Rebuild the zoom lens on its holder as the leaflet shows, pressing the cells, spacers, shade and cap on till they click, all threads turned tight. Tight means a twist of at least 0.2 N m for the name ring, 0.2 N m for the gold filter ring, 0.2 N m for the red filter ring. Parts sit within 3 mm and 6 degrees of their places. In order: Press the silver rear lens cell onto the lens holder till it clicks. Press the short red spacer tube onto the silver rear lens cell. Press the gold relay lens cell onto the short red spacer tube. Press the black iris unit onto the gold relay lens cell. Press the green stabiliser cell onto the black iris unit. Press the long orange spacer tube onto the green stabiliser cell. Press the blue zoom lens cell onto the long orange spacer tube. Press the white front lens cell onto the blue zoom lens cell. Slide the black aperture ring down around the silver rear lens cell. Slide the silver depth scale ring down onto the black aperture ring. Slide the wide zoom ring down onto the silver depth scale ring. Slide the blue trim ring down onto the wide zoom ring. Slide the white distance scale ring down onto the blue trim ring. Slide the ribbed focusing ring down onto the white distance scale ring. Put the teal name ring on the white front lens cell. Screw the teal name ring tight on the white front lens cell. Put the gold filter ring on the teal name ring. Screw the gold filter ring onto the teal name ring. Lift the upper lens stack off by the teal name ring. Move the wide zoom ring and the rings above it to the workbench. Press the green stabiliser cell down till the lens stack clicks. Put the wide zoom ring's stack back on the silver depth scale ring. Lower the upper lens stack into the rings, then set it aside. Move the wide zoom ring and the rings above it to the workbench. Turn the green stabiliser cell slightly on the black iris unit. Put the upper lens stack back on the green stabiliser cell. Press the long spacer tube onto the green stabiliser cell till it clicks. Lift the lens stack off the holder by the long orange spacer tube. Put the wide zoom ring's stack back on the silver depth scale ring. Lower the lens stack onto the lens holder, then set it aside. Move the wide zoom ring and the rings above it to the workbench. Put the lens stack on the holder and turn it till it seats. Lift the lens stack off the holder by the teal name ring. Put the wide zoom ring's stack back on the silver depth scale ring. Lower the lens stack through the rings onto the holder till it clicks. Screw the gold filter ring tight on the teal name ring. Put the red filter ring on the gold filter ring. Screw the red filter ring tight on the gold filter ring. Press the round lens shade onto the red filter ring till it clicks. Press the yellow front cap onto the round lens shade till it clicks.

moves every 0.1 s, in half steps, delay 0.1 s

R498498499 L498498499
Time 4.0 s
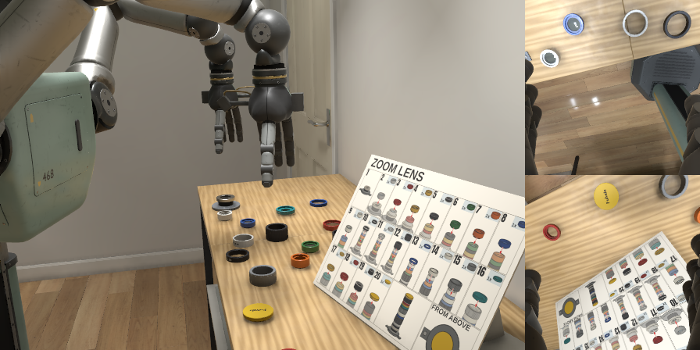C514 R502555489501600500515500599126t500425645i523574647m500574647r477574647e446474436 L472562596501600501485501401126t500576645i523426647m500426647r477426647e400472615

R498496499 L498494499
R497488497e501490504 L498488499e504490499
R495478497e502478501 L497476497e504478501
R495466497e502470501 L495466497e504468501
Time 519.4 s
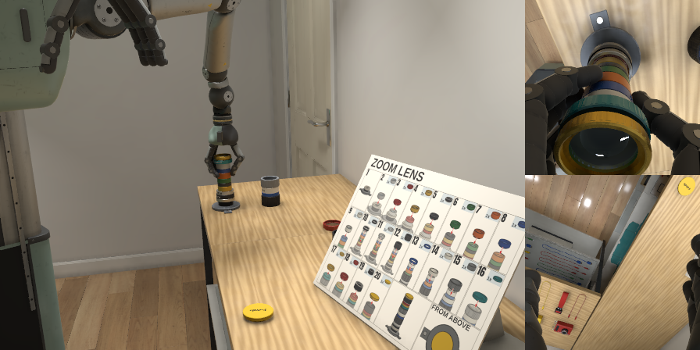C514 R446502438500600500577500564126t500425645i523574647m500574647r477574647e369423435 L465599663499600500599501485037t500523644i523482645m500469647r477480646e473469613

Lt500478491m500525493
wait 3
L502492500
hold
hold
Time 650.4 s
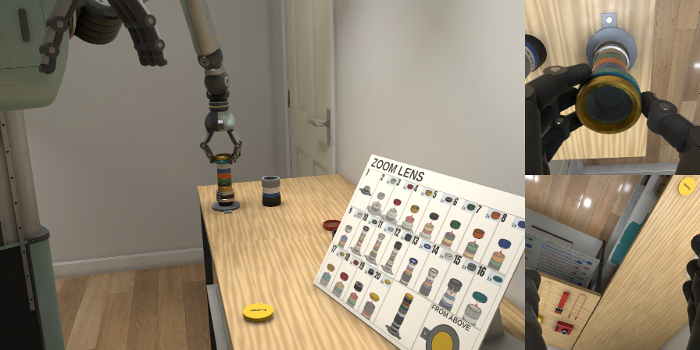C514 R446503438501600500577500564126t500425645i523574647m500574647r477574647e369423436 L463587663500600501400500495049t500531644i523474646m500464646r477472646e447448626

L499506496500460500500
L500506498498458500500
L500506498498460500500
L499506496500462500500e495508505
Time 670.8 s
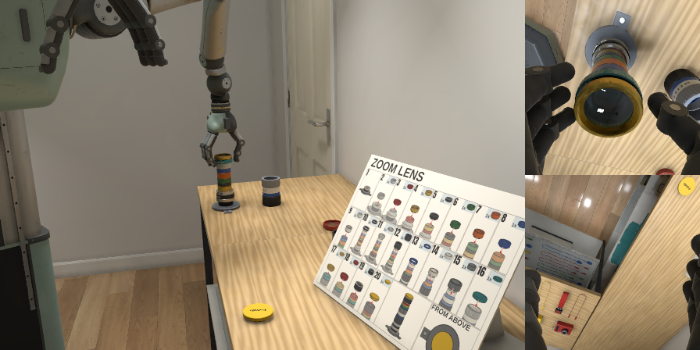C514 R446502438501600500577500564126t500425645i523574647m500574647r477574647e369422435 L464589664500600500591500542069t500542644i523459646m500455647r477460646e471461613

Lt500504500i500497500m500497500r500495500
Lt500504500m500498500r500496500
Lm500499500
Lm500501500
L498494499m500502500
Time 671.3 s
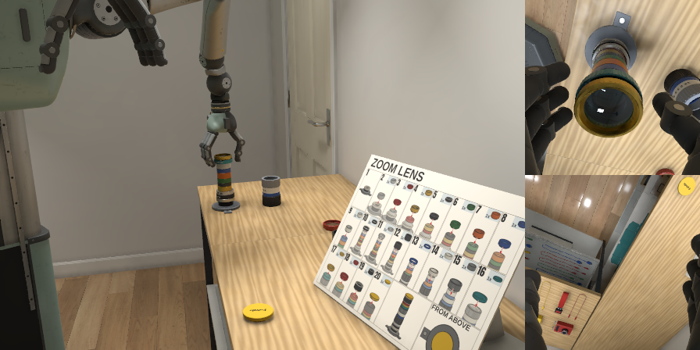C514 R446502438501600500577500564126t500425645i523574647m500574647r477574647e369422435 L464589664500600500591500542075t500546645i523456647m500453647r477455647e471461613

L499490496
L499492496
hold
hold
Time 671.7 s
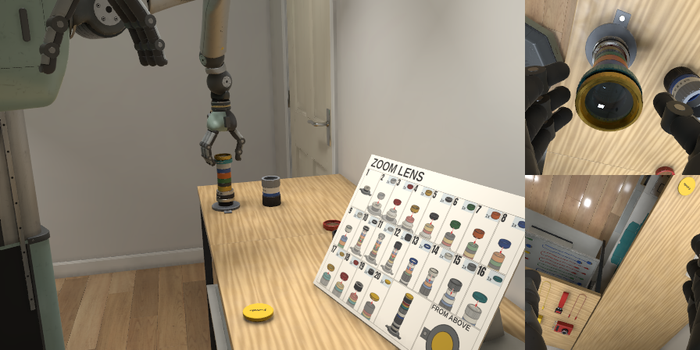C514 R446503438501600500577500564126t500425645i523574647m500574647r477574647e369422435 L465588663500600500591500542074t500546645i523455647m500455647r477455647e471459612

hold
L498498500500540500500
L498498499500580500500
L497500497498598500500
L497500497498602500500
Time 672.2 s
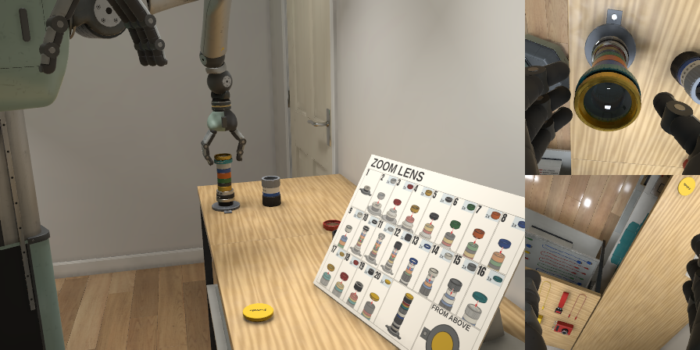C514 R446502438501600500577500564126t500425645i523574647m500574647r477574647e369422435 L465588663500600500599500513074t500546645i523455647m500455647r477455647e473460611

L496498499500604498500
L496498499500606498500
L495498497500608500500
L495498497500604500500
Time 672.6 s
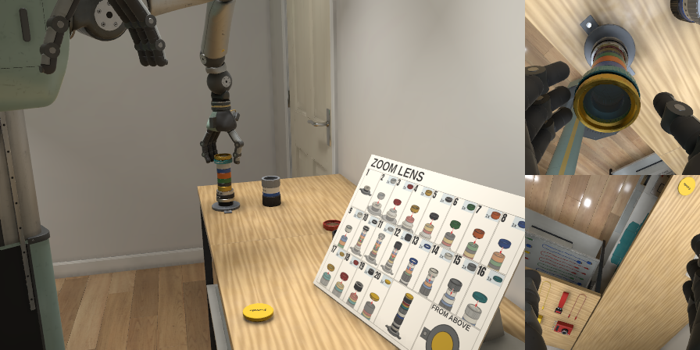C514 R446503438500600500577500564126t500425645i523574647m500574647r477574647e369422435 L464588663500600500579500439074t500546645i523455647m500455647r477455647e475463609

L496498499500566498500
hold
L498498500500504500500
hold
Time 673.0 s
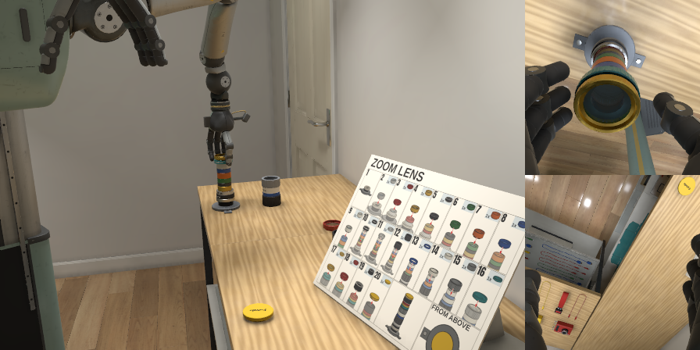C514 R446503438501600500577500564126t500425645i523574647m500574647r477574647e369422435 L464588662501600500540500408074t500546645i523455647m500455647r477455647e476464608

hold
hold
L496500499t500497500i500504500m500503500r500504500
Lt500494500i500507500m500507500r500507500
L496500501t500490500i500510500m500510500r500510500
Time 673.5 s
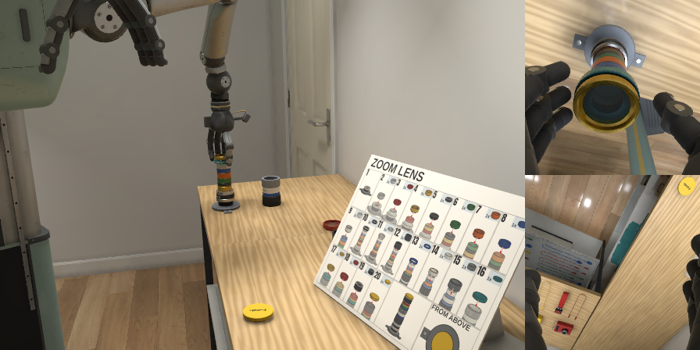C514 R446503438501600500577500564126t500425645i523574647m500574647r477574647e369422435 L464588662500600500540500408072t500546645i523457647m500456647r477457647e476464608

L496500501t500488500i500511500m500511500r500511500
Lt500488500i500512500m500507500r500512500
Lt500496500i500500499m500501500r500500499
Lt500496499i500500499m500503500r500500499
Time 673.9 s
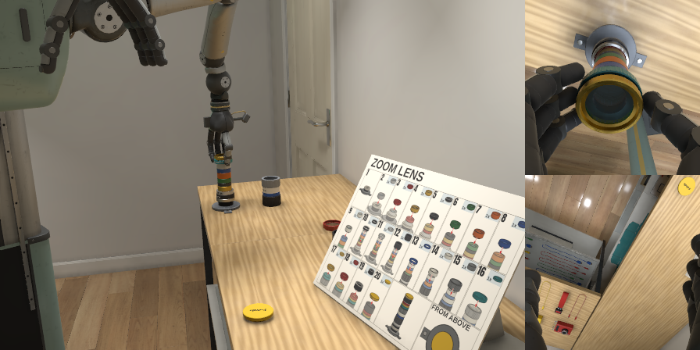C514 R446502438501600500577500564126t500425645i523574647m500574647r477574647e369422435 L464588663500600500540500408053t500534645i523469647m500463647r477469647e476465608

Lt500487496i500504499m500510498r500504499
Lt500477492i500511498m500516497r500511498
Lt500478493i500511498m500517497r500511498
Lt500475492i500515497m500524495r500514497
hold
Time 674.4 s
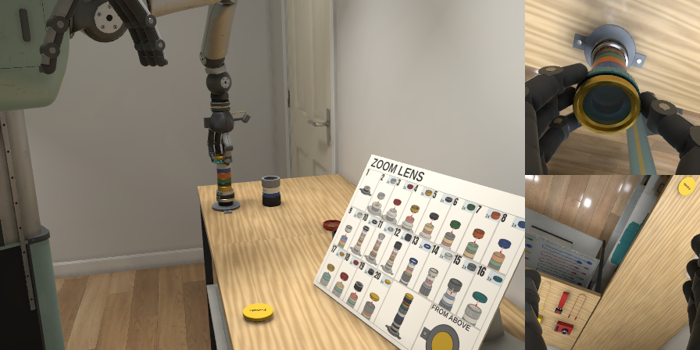C514 R446503438500600500577500564126t500425645i523574647m500574647r477574647e369423435 L464588662500600500540500408050t500530644i523471646m500462647r477471646e476465608

hold
Li500512498
Lr500512498
hold
hold
L498496500
L499494502
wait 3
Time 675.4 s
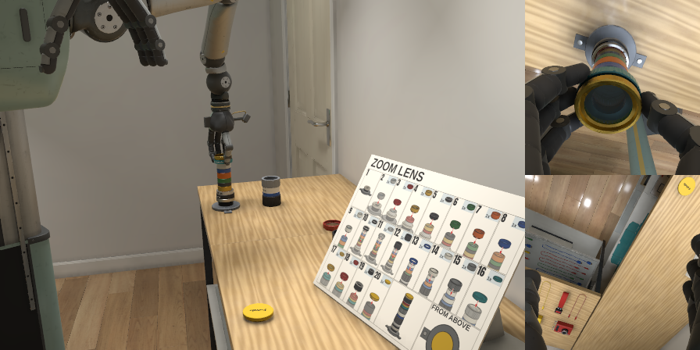C514 R446503438501600500577500564126t500425645i523574647m500574647r477574647e369423435 L464588663500600500540500408050t500531644i523472646m500464647r477472646e476465608

L498492500
hold
L498492499
hold
hold
L500492500
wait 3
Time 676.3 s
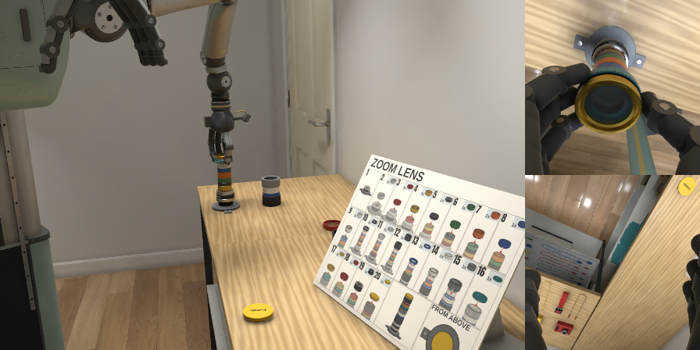C514 R446502438501600500577500564126t500425645i523574647m500574647r477574647e369422435 L465588663500600500540500408050t500531644i523473646m500464647r477472646e476464608

L496496501
hold
hold
hold
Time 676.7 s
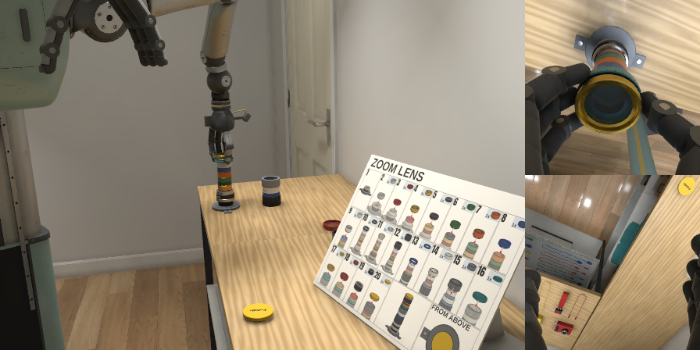C514 R446503438500600500577500564126t500425645i523574647m500574647r477574647e369423435 L464587663500600500540500408050t500531644i523473646m500464647r477472646e476464608

L495494497
L495490497
L496486499
L496482499
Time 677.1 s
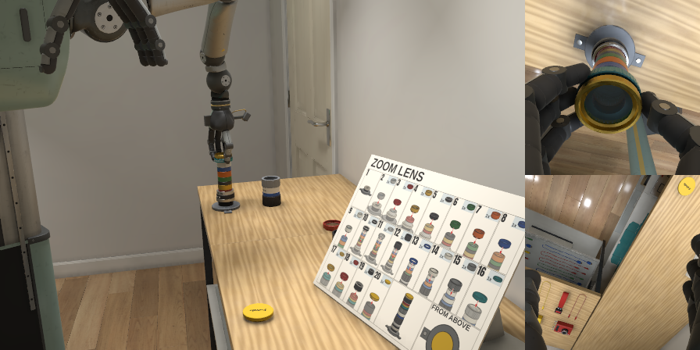C514 R446503438500600500577500564126t500425645i523574647m500574647r477574647e369422435 L464587662500600500540500408050t500531644i523473646m500464647r477472646e476464608

L496474499
L496470501
L496470501
L496472501e494480499
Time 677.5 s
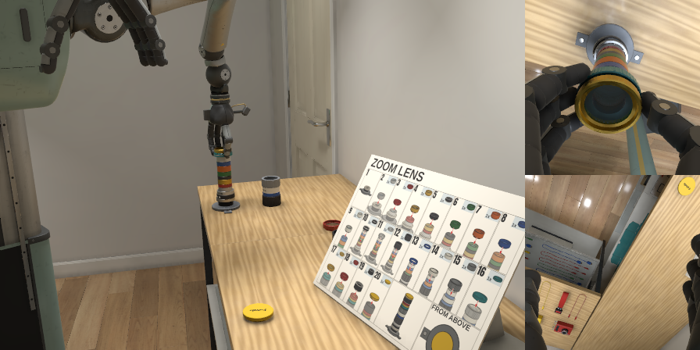C514 R446503438500600500577500564126t500425645i523574647m500574647r477574647e369422435 L464582662500600500540500408050t500531644i523473646m500464647r477472646e477461607

L496472501e495480497
L498474499
L503476493
L510480483
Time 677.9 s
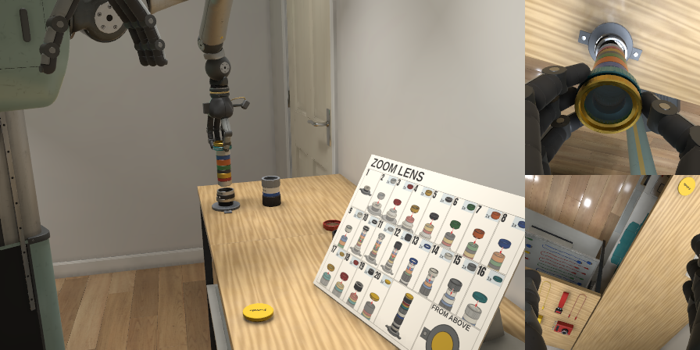C514 R446502438501600500577500564126t500425645i523574647m500574647r477574647e369423435 L464577662500600500540500408050t500531644i523473646m500464647r477473646e476457605

L523486468
L534492453
L548498441t500475492i500512496m500521495r500512496
L554506434
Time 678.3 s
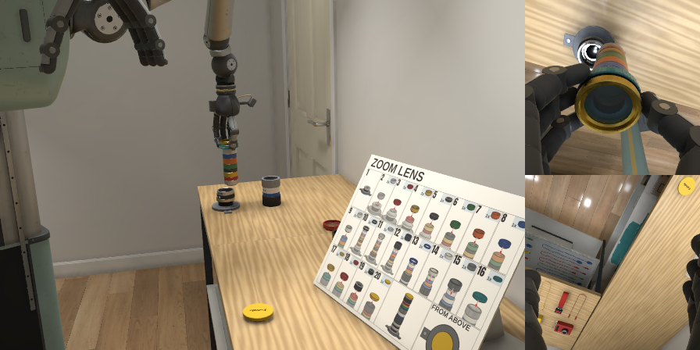C514 R446502438501600500577500564126t500425645i523574647m500574647r477574647e369423435 L471575654500600500540500408050t500531644i523473646m500464647r477473646e477451601

L555516436
L549526439
L545536446
L537542456
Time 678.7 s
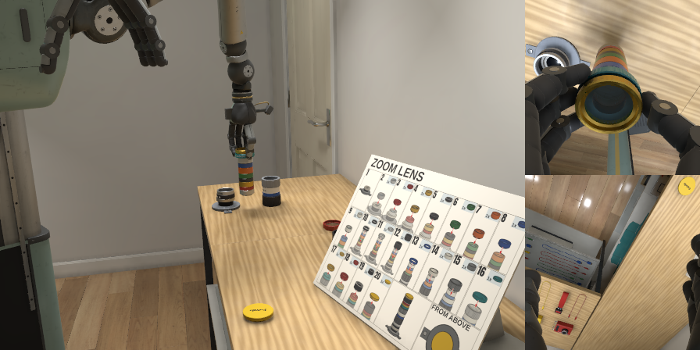C514 R446503438500600500577500564126t500425645i523574647m500574647r477574647e369423435 L483581640500600500539500408050t500531644i523473646m500464647r477473646e479446595

L527546465
L519544475
L509534487
L503522495
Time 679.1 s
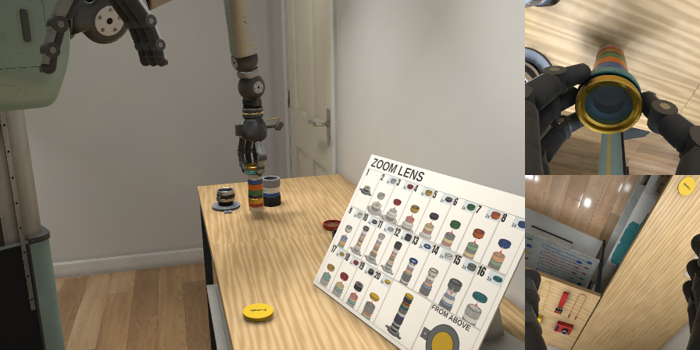C514 R446503438501600500577500564126t500425645i523574647m500574647r477574647e369422435 L489591633500600500540500408050t500531644i523473646m500464647r477473646e480451596

L498512499
L496504499
hold
hold
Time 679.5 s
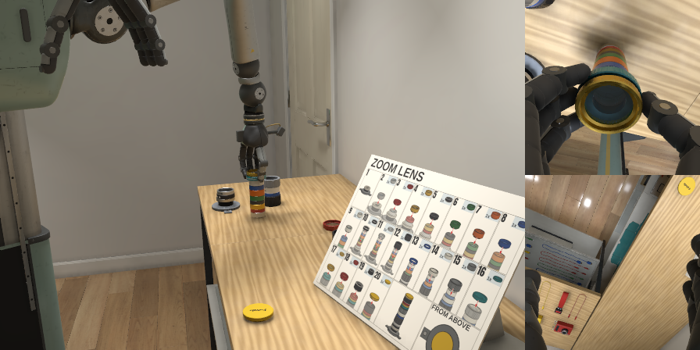C514 R446503438501600500577500564126t500425645i523574647m500574647r477574647e368422435 L490595633500600500540500408050t500531644i523473646m500464647r477473646e481454597

hold
L498496499
L498498499
L496500501
L496500501
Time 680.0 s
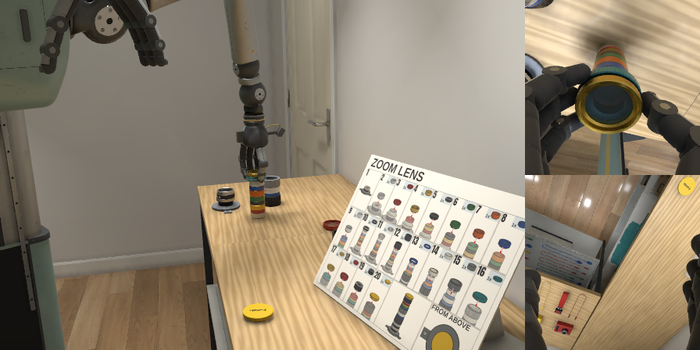C514 R446503438500600500577500564126t500425645i523574647m500574647r477574647e369422435 L490595633500600500540500408050t500531644i523473646m500464647r477473646e481454597

hold
L498498500
L498500500
L496502499
L496496501
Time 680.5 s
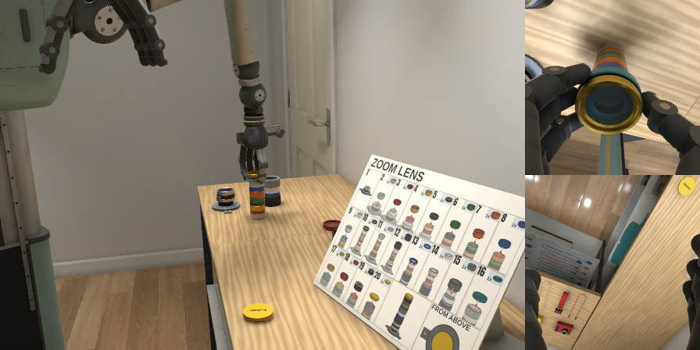C514 R446503438501600500577500564126t500425645i523574647m500574647r477574647e369422435 L490596633500600500540500408050t500531644i523473646m500464647r477473646e481455598

hold
L498496500
hold
hold
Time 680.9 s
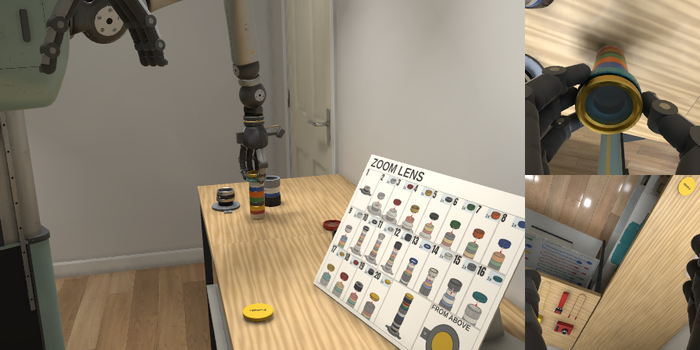C514 R446503438500600500577500564126t500425645i523574647m500574647r477574647e369423435 L490596633500600500540500408050t500531644i523473646m500464647r477473646e481455598

hold
L498498500
L498500500498498500500
hold
L496502499t500480495i500509498m500516498r500509498
Lt500493499i500503500m500505500r500503500
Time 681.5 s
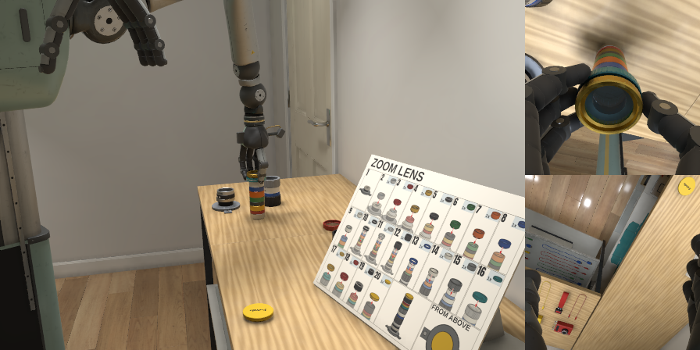C514 R446502438501600500577500564126t500425645i523574647m500574647r477574647e369422435 L490596633500600500540500409050t500531644i523473646m500464647r477473646e481455598

L498500499t500501500i500499500m500499500r500499500
hold
Li500499500m500499500r500499500
Lt500501500
L496500501t500503500i500497500m500498500r500497500
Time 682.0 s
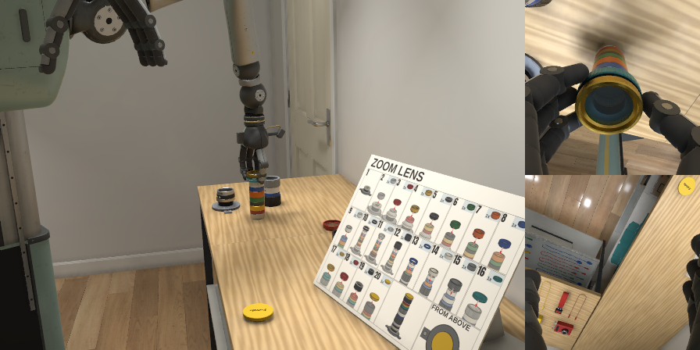C514 R446503438501600500577500564126t500425645i523574647m500574647r477574647e369423435 L490596633500600500540500409054t500534645i523471646m500462647r477471646e481455598

Lm500497500
Li500497500r500497500
Lm500499500
Lt500502500i500496500r500496500
Lt500505501i500492501m500497500r500493501
